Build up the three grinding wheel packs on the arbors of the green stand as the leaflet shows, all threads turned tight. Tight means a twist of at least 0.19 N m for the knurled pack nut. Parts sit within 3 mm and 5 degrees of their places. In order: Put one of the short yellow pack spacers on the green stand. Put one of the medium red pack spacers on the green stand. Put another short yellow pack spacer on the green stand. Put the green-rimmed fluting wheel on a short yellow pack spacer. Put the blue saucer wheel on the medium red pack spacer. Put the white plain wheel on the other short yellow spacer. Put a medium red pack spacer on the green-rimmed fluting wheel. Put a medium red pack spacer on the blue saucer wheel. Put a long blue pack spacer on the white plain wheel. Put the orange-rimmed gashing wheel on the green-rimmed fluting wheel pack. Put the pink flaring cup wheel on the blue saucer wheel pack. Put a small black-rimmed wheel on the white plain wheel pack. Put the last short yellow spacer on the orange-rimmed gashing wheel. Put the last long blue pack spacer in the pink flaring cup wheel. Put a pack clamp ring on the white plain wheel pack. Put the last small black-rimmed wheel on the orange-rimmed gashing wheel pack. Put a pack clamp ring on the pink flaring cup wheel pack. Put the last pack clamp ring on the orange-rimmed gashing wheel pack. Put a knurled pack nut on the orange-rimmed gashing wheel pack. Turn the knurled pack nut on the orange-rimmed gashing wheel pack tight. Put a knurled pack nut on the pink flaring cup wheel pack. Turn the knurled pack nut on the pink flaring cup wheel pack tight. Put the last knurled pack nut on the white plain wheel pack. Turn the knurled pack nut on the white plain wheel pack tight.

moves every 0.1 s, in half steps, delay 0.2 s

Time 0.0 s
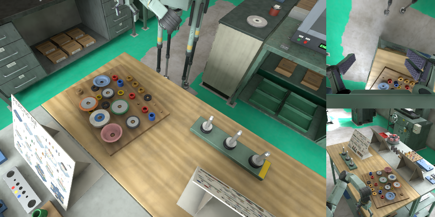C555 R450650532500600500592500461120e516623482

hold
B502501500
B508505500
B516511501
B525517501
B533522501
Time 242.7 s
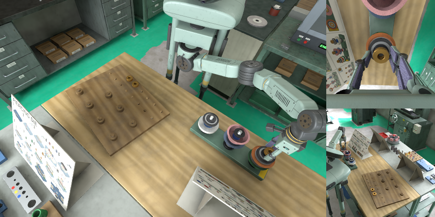C555 R618664318500600500553500585048e607636401

R500500500500396500500
R500500500500394500500
R500500500500396500500
R500498500500396500500
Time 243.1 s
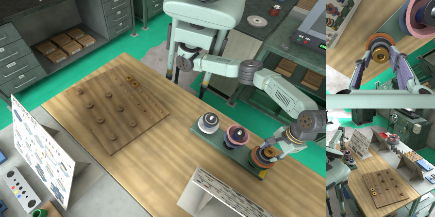C555 R618665318500600500475500597048e607635402

R500500500500396500500
R500500500500396500500
R500500500500396500500
R500500500500394500500
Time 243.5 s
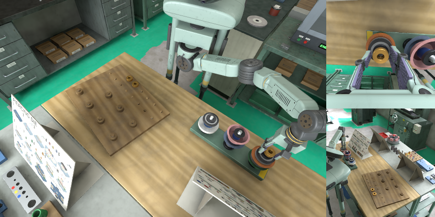C555 R617664318500600500414500551048e606634402

R500500500500392500500
R500500500500394500500
R500500500500396500500
R500500500500396500500
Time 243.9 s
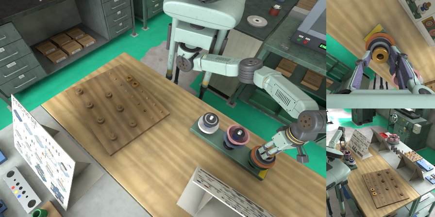C555 R617664318500600500403500475048e606633402

R500500500500394500500
R500500500500394500500
R500500500500396500500
R500500500500396500500
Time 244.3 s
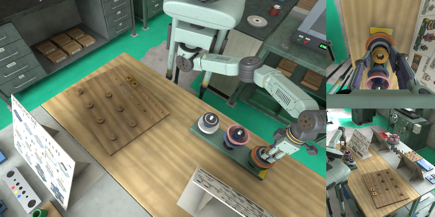C555 R618664318500600500450500414048e606632403

R500500500500394500500
R500498502500394500500
R500500502502396500500
R500500500500396500500
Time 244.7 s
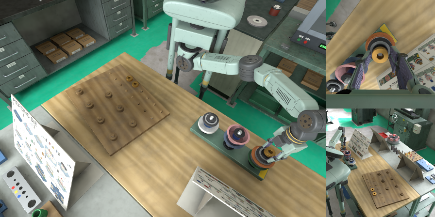C555 R617664318500600500526500403048e605631403

R500500498500402500479
R500498500500432500500e500502498
R500500500500466500500
R500502500500492500500
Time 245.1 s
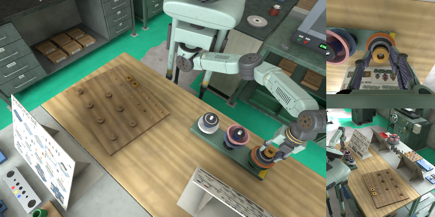C555 R618664318500600500586500449047e605629403

R500502500500516500500
R500502500500556500500
R500502500500590500500
R500502500500604500500
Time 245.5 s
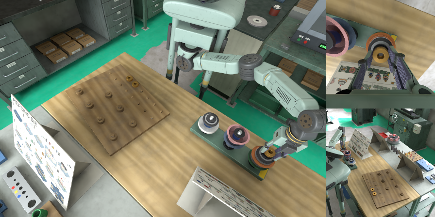C555 R617664318500600500588500453039e605630403

R500502500500608500500
R500502500500608500500
R500502498500604500500
R500502498500606500500
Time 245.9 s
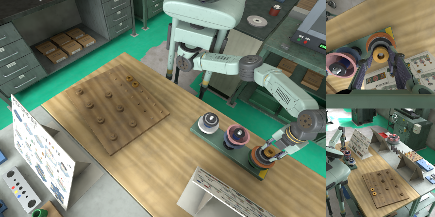C555 R617664318500600500539500408038e606631403

R500502498500606500500
R500502498500606500500
R500502498500608500500
R500502498500606500500
